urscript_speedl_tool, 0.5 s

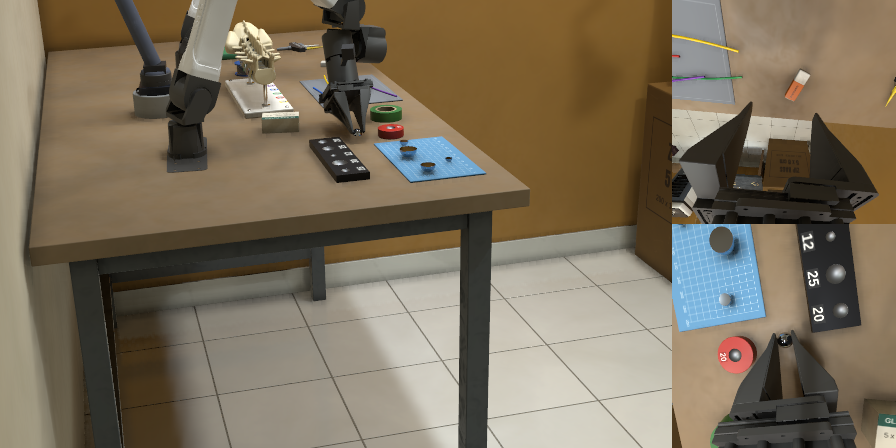R 21 521 1796, 12 86 -50, -97 -1 -25, 19. L -24 432 2383, 2 100 1, -15 -1 99, 75. Camera 548, -1 37 93, 100 3 0

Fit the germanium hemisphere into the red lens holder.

speedl(in_tool([0.025, -0.008, -0.021, -0.30, -0.93, 1.00]), a=5) # right
rq_move(196) # right
speedl(in_tool([0.000, 0.000, 0.000, 0.00, 0.00, 0.00]), a=5) # left
rq_move(0) # left
